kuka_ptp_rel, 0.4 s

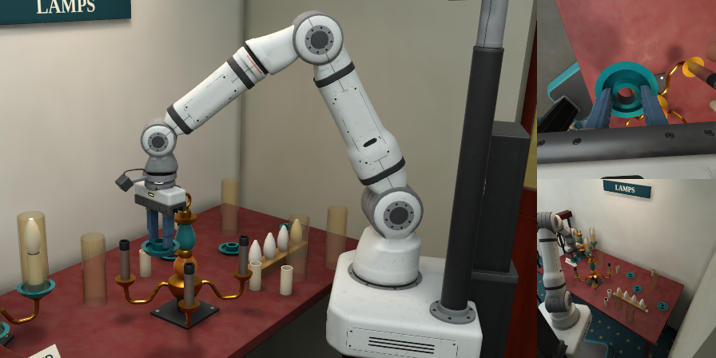R joints -16 23 107 0 50 136, 537 137 250, 0 0 -100, 87 -50 0, 35. Torso joints 517. Camera 92 1384 809, 16 -94 -30, -98 -18 4

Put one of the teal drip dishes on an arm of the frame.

PTP_REL {A1 3.57, A2 -1.78, A3 3.60, A4 -0.03, A5 -1.83, A6 -3.56}
GRIP(31.8)
